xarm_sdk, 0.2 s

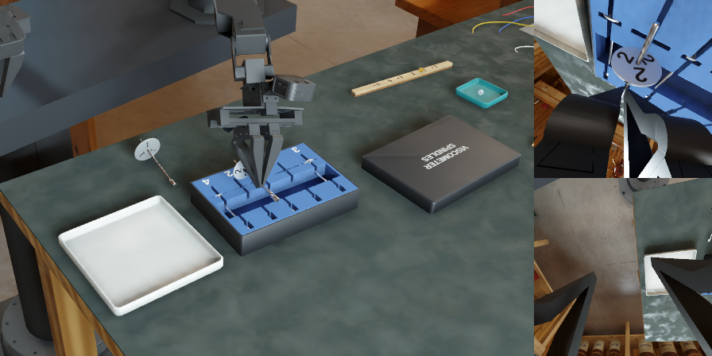R 406 -251 234, -2 -5 -100, 3 100 -5, 66. L 629 43 79, 50 -36 -79, 18 93 -31, 2. Camera 1256 -595 744, -56 58 -60, 70 71 3
right.set_servo_cartesian([405.6, -250.6, 234.3, -177.0, -1.2, 178.0])
right.set_gripper_position(850)
left.set_servo_cartesian([629.1, 43.0, 78.6, -158.4, 32.4, -179.2])
left.set_gripper_position(28)

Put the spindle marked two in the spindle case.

right.set_servo_cartesian([405.7, -250.6, 234.3, -177.0, -1.2, 178.0])
left.set_servo_cartesian([630.2, 42.1, 74.4, -158.2, 32.6, -179.2])
left.set_gripper_position(0)
